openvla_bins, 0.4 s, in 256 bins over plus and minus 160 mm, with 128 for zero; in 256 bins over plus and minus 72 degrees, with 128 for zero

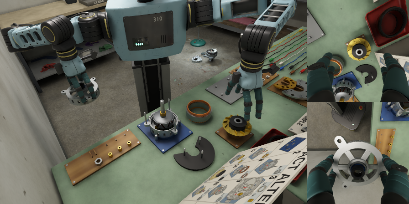R -258 -45 719, 9 75 65, 59 49 -64, 101, tips 19 -58 132, 19 59 132, -19 59 132, -19 -59 132. L 296 2 661, 10 76 64, 16 62 -77, 112, tips 19 66 131, 19 -66 131, -19 -66 131, -19 66 131. Base. Camera 611, -9 -76 -65

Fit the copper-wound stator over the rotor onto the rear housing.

128 128 128 128 128 128 197 128 128 128 128 128 128 128 128 128 128 128 128 70 101 173 131 150 147 255 128 128 128 128 128 128 128 128 128 128 128 128 128 128 128
